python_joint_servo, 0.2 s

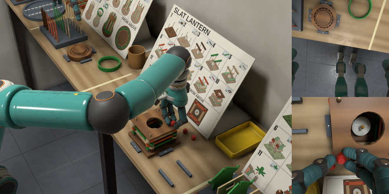R joints 117 92 -90 90 104 -83 -61, 533 -423 94, 0 1 -100, 12 99 1, 11, tips 0 -16 145, 12 12 146, -12 13 146. L joints 136 61 -75 91 -67 104 -27, 509 129 263, 0 0 -100, 0 -100 0, 126, tips 0 75 145, 12 -74 147, -12 -74 147. Torso joints 360. Base. Camera -110 -1078 953, 49 60 -64, 77 -63 0
right.servo_j([2.040, 1.609, -1.568, 1.563, 1.821, -1.456, -1.071])
right.gripper.move(0.011)
right.move_thumb(0.000, -0.016, 0.145)
right.move_index(0.012, 0.012, 0.146)
right.move_middle(-0.012, 0.013, 0.146)
left.servo_j([2.373, 1.068, -1.306, 1.582, -1.173, 1.812, -0.471])
left.gripper.move(0.126)
left.move_thumb(0.000, 0.075, 0.145)
left.move_index(0.012, -0.074, 0.147)
left.move_middle(-0.012, -0.074, 0.147)
torso.move(0.360)
base.move(0.000, 0.000, 0.000)

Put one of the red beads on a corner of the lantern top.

right.gripper.move(0.022)
right.move_thumb(0.000, -0.020, 0.145)
right.move_index(0.012, 0.019, 0.146)
right.move_middle(-0.012, 0.019, 0.146)
